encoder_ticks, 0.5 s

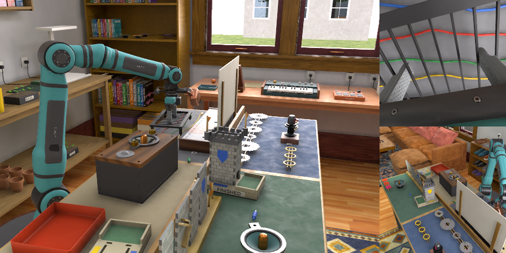R joints -39 5 104 1 72 47, 531 399 59, 0 0 -100, 14 99 0, 98. Base. Camera 697 -1325 604, -4 95 -32, 100 5 0
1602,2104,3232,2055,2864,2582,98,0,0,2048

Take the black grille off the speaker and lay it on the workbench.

1602,2107,3242,2055,2851,2582,85,0,0,2048
